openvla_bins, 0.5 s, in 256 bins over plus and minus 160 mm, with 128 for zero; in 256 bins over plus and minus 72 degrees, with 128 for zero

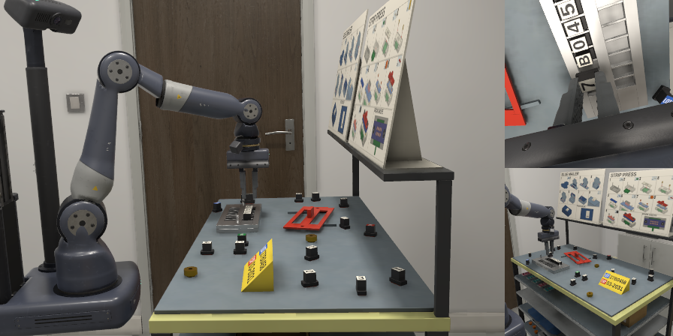R -8 70 1345, 4 99 14, -100 3 6, 18. Base. Camera 342, -4 -99 -15

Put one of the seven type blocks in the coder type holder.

128 147 130 129 128 128 22 128 128 128
